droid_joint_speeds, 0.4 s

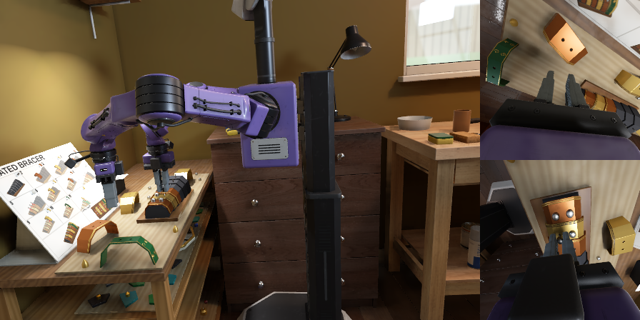R joints 102 3 73 89 -52 -88 15, 423 87 105, 0 0 -100, 100 8 0, 13. L joints 118 55 55 104 76 89 39, 504 275 130, 0 0 -100, 40 -92 0, 26. Torso joints 691. Base. Camera -12 1118 444, 15 -96 -24, -99 -13 -8

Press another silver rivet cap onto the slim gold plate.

[-0.06, -0.02, -0.06, -0.02, -0.08, 0.08, -0.02, 0.97, 0.00, 0.00, 0.00, 0.00, 0.00, 0.00, 0.00, 0.73, 0.000, 0.000, 0.000, 0.000]
